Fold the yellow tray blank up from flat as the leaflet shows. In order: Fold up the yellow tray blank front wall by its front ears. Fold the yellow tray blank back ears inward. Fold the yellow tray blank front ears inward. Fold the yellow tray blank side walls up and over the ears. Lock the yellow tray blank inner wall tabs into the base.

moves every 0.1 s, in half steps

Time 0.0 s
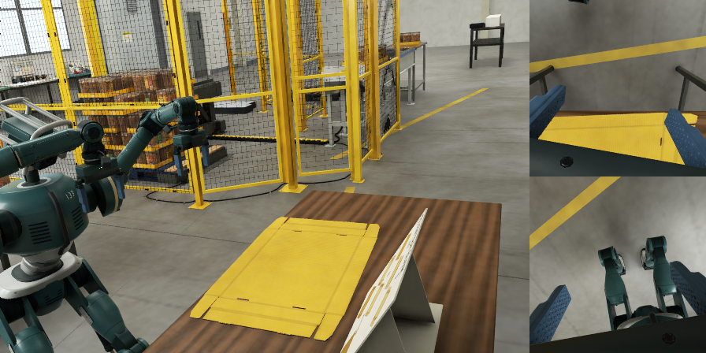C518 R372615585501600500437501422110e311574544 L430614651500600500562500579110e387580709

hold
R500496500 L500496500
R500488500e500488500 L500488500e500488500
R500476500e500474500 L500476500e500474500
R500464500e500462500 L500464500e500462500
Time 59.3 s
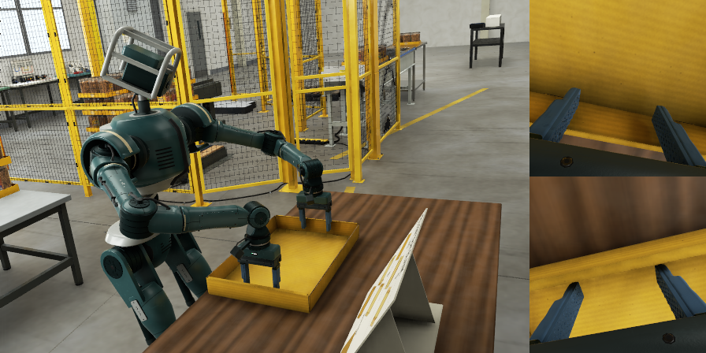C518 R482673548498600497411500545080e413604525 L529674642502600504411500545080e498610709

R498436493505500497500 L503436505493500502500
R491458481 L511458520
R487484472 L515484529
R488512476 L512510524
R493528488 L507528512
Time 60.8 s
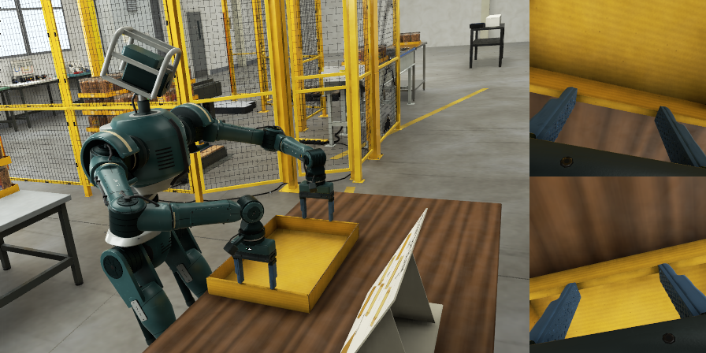C518 R480665543499600500411499545091e409601522 L531666647499600500411499545092e498608714

R483404495501500498500 L492404516
R464402495 L482402530
R449412497 L472414542
R436422498e447462480 L463420552
R433428497e441462480 L461426556
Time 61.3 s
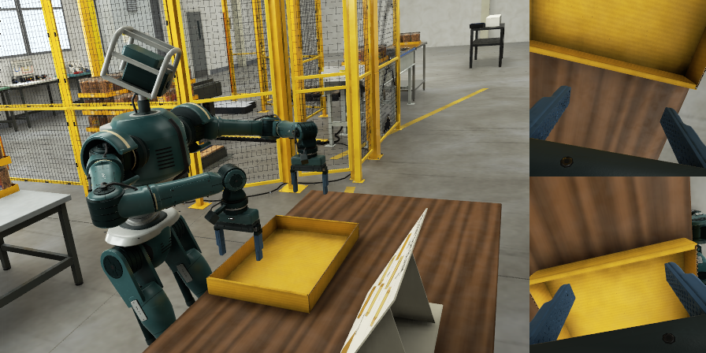C518 R469642542500600500411500545100e399591517 L526643656500600500410500545100e496598725

R441442497e452476487 L465442549
R457460499e465488491 L474462535
R477480500 L487478517e493488517
hold
R500498500 L500498500500502500500
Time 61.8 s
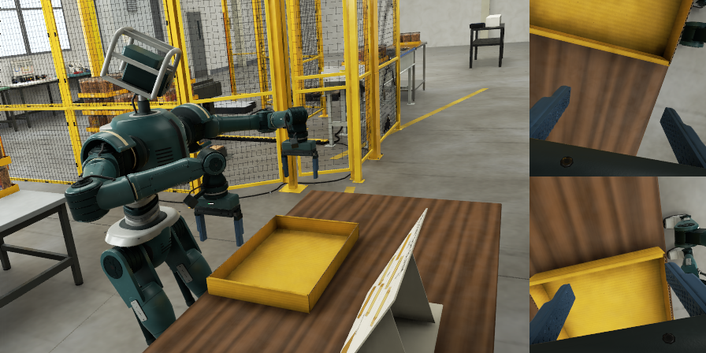C518 R460632542500600500411500545100e390586515 L520633663500600500410500544100e493594732

hold
L500500500500500500500
hold
hold
hold
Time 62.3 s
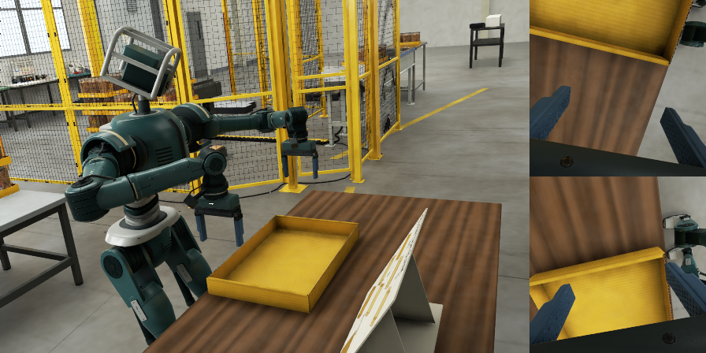C518 R460632542500600500411500545100e390587515 L520633663500600500411500545100e493594732

hold
hold
hold
hold
hold
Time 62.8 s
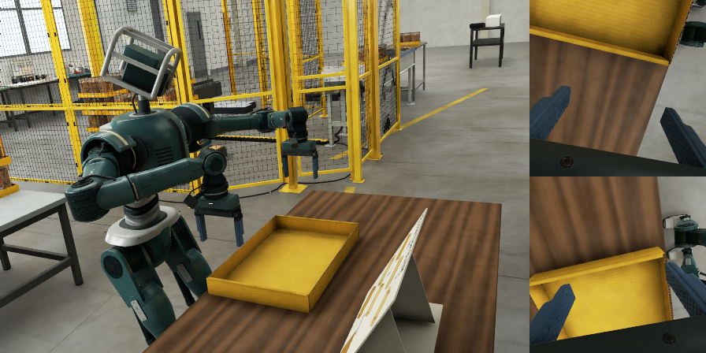C518 R460632542500600500411500545100e391587515 L520633663500600500411500545100e493594732

done
